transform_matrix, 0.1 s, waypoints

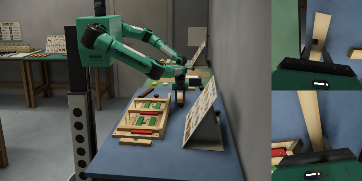R 545 164 19, 0 0 -100, 100 6 0, 41. L 543 466 26, 1 -1 -100, -5 -100 1, 41. Base. Camera 616 -1826 681, -18 94 -29, 98 18 -3
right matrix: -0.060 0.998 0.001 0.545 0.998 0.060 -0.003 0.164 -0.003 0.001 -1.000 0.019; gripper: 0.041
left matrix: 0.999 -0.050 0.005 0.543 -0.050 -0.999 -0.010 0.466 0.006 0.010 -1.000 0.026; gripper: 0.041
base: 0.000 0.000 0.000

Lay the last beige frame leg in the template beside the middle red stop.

right matrix: -0.053 0.999 0.005 0.545 0.999 0.053 0.005 0.164 0.004 0.005 -1.000 0.029; gripper: 0.028
left matrix: 0.999 -0.040 -0.001 0.543 -0.040 -0.999 -0.008 0.466 -0.001 0.008 -1.000 0.025; gripper: 0.028
